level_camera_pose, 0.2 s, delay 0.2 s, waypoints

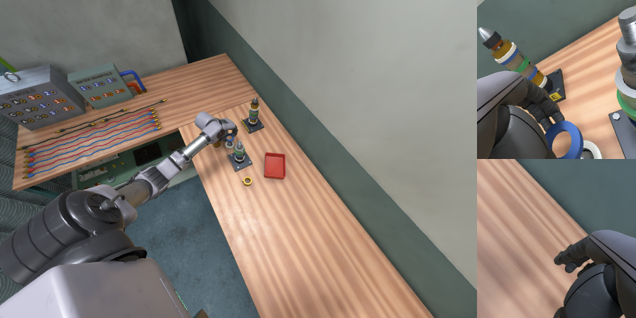R 374 777 -283, 0 100 0, 74 0 67, 96, tips 15 -12 123, 26 105 124, 5 106 125, -16 106 122, -40 102 103. L -48 773 541, 2 100 1, -74 2 -67, 42, tips 15 -17 124, 23 -75 125, 5 -74 125, -12 -43 56, -28 -40 50. Base. Head 48 62. Camera 879, 0 89 47, 100 0 0
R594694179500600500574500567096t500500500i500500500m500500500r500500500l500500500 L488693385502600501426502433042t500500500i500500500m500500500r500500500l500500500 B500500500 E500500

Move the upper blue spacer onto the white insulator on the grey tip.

L487696387502600502425503434029t502479496i499511498m500509497 E499500
